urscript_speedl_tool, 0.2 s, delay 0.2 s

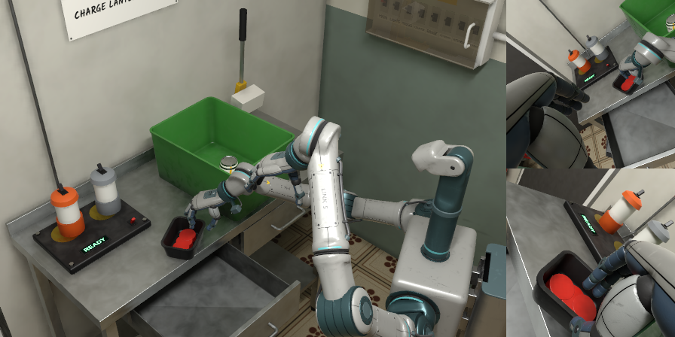R -160 1204 1315, -16 99 0, -98 -16 10, 35, tips 15 23 122, 21 73 123, 4 72 123, -12 73 119, -28 75 108. L 52 859 1053, 0 100 0, 83 0 -56, 93, tips 15 10 122, 21 -103 119, 4 -105 123, -13 -106 119, -28 -102 98. Camera 2205, 0 60 80, 100 0 0

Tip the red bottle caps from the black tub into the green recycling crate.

speedl(in_tool([-0.004, 0.000, 0.114, 0.00, 0.00, 0.00]), a=5) # right
rq_move(158) # right
set_thumb([0.000, 0.000, 0.000]) # right
set_index([0.000, 0.000, 0.000]) # right
set_middle([0.000, 0.000, 0.000]) # right
set_ring([0.000, 0.000, 0.000]) # right
set_little([0.000, 0.000, 0.000]) # right
speedl(in_tool([0.000, 0.000, 0.000, 0.00, 0.00, 0.00]), a=5) # left
rq_move(0) # left
set_thumb([0.000, 0.000, 0.000]) # left
set_index([0.000, 0.000, 0.000]) # left
set_middle([0.000, 0.000, 0.000]) # left
set_ring([0.000, 0.000, 0.000]) # left
set_little([0.000, 0.000, 0.000]) # left
